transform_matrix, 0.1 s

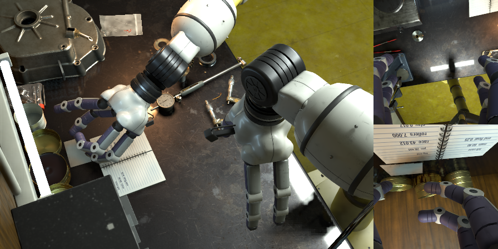R 907 422 961, 56 62 -54, -67 73 15, 76, tips 29 -115 227, 29 -13 213, -29 -27 191, -29 -163 206. L 453 500 1191, 0 0 -100, 40 -91 0, 202, tips 29 117 235, 29 -117 234, -29 -117 234, -29 117 234. Camera 477 1132 2278, 11 -55 -83, -98 -22 2
right matrix: -0.490 -0.667 0.562 0.907 -0.280 0.730 0.623 0.422 -0.826 0.148 -0.544 0.961; gripper: 0.076; thumb: 0.029 -0.115 0.227; index: 0.029 -0.013 0.213; middle: -0.029 -0.027 0.191; ring: -0.029 -0.163 0.206
left matrix: 0.914 0.405 0.000 0.453 0.405 -0.914 0.000 0.500 0.000 0.000 -1.000 1.191; gripper: 0.202; thumb: 0.029 0.117 0.235; index: 0.029 -0.117 0.234; middle: -0.029 -0.117 0.234; ring: -0.029 0.117 0.234

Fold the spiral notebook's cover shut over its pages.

right matrix: -0.490 -0.668 0.560 0.907 -0.280 0.729 0.624 0.422 -0.825 0.149 -0.545 0.961; gripper: 0.079; thumb: 0.029 -0.118 0.226
